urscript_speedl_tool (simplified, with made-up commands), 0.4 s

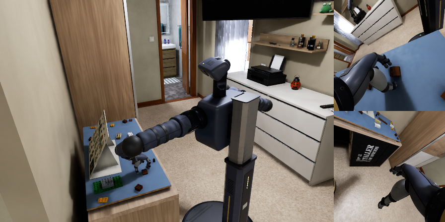R 301 746 1654, 0 100 0, -94 0 33, 96, tips 15 -12 123, 21 106 124, 4 106 125, -13 107 122, -28 104 102. L -188 882 1139, 4 100 4, -76 5 -65, 55, tips 14 -12 124, 24 -83 125, 6 -82 126, -10 -41 64, -22 -39 58. Base. Camera 1681, -2 40 92, 100 5 0

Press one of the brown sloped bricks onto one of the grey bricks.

right: speedl(in_tool([0.000, 0.000, 0.000, 0.00, 0.00, 0.00]), a=5)
right: rq_move(0)
right: set_thumb([0.000, 0.000, 0.000])
right: set_index([0.000, 0.000, 0.000])
right: set_middle([0.000, 0.000, 0.000])
right: set_ring([0.000, 0.000, 0.000])
right: set_little([0.000, 0.000, 0.000])
left: speedl(in_tool([0.000, -0.001, -0.018, 0.00, 0.00, 0.00]), a=5)
left: rq_move(107)
left: set_thumb([0.000, 0.000, 0.000])
left: set_index([0.000, 0.000, 0.000])
left: set_middle([0.000, 0.000, 0.000])
left: set_ring([0.000, 0.002, 0.003])
left: set_little([0.000, 0.000, 0.000])
set_base([0.000, 0.000, 0.000])
